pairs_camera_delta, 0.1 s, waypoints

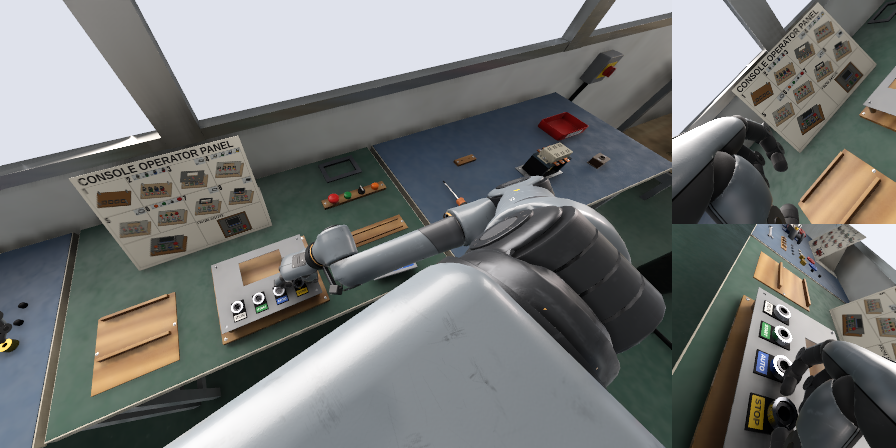R -104 161 677, -1 53 85, -100 2 -2, 18, tips 17 22 108, 26 70 109, 6 43 74, -13 40 66. L -530 205 373, 0 54 84, 14 83 -53, 19, tips 18 -21 108, 26 -70 109, 6 -44 75, -13 -40 67. Base. Head -33 57. Camera 715, 0 -54 -84

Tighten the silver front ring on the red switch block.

R: position x=-1 y=-2 z=+0 rotation rx=-0.6 ry=-18.4 rz=-28.4 grip=+1 thumb thumb_x=+0 thumb_y=+0 thumb_z=+0 index index_x=+0 index_y=+0 index_z=+0 middle middle_x=+0 middle_y=+0 middle_z=+0 ring ring_x=+0 ring_y=+0 ring_z=+0 | L: position x=+0 y=+1 z=+0 rotation rx=-0.1 ry=+0.1 rz=+0.2 grip=+1 thumb thumb_x=+1 thumb_y=+0 thumb_z=+0 index index_x=+0 index_y=+0 index_z=+1 middle middle_x=+0 middle_y=+0 middle_z=+0 ring ring_x=+0 ring_y=+0 ring_z=+0 | head pan=+0.1 tilt=+0.0
